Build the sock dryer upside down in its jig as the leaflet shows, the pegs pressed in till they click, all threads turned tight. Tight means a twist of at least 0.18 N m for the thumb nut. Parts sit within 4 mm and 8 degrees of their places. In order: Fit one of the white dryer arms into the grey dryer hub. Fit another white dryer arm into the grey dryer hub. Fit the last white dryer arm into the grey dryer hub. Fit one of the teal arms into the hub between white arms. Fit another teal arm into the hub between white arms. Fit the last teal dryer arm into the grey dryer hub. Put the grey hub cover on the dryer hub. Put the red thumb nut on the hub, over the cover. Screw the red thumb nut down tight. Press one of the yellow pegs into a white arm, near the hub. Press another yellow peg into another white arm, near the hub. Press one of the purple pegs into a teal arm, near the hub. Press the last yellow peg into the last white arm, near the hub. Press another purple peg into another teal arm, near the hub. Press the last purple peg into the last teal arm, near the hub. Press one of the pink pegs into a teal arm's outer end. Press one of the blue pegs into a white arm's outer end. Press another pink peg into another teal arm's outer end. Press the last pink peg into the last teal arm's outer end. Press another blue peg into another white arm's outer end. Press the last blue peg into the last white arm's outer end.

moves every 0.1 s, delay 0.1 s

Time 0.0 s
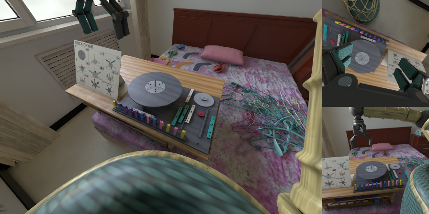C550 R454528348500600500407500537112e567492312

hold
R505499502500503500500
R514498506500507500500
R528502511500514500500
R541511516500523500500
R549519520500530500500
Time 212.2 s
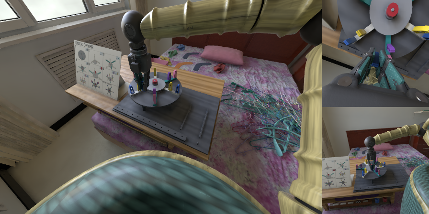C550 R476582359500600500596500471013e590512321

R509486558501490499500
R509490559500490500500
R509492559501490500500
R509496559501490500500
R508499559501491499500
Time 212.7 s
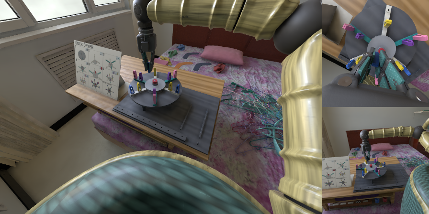C550 R481575394499600499600500491013e582521328

R508504558501492499500
R508509555502492500500
R507515543502494500500
R505522530502496499500
R502528516
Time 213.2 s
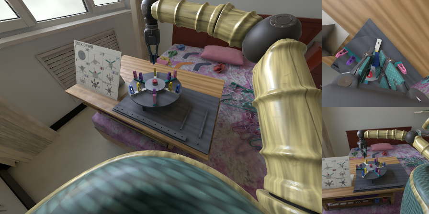C550 R485580418500600499600500503013e571529334

R500531505501499500500
R500524501
R500515500
R499507499
hold
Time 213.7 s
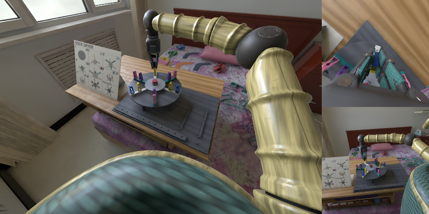C550 R485592421500600500600500504013e571536336

R500500500
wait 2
R501502503
R503504506
R503505505
R502504503
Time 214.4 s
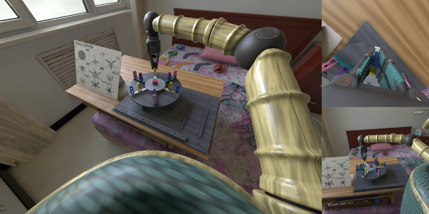C550 R486593422500600500600500504013e571537337

R500504501
R500504500
R500505500
R500506500
R500507500
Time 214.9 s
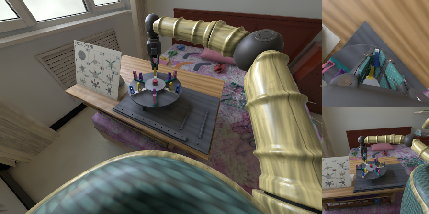C550 R486595423500600500600500504013e571538337

R500510500
R500510500
R500511500
hold
hold
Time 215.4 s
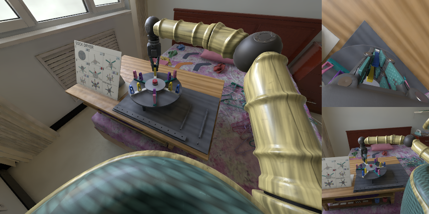C550 R486597423500600501600500504013e571539338

R500503500
R500499500500500499511
hold
hold
R500499500
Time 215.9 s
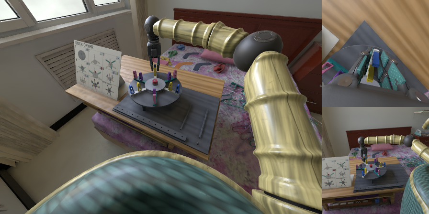C550 R487597423501600501600499504024e571539337

R500497500
R499488500
R500477499
R501462497
R502451494500500500540
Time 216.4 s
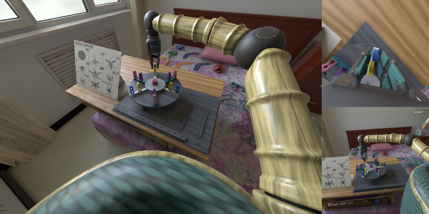C550 R487590422501600500600499504024e570536336

R505449482500500500540
R509455469500500500540e523476486
R513467460500500500530
R514478455
R512488459
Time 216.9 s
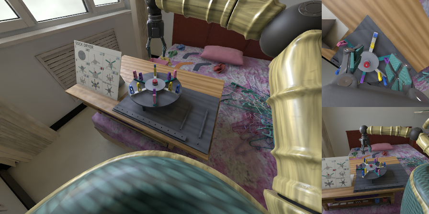C550 R491567408501600502600499504070e579523330

R510494466
R507499477
R504500485
hold
R500500498
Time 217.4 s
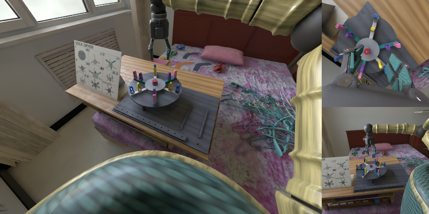C550 R495564394501600501600499504070e592518323

R500501500499500500500
hold
hold
hold
hold
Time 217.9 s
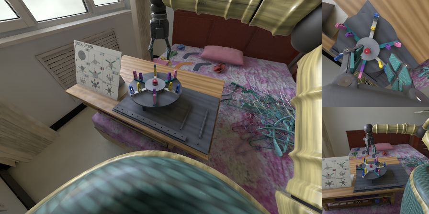C550 R495565394501600500600499504070e591518323

hold
hold
hold
hold
hold
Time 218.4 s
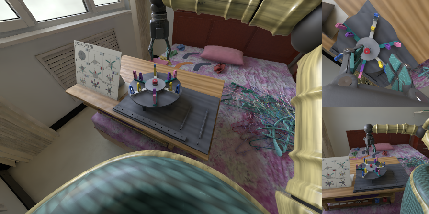C550 R495565394501600500600499504070e591518323

done
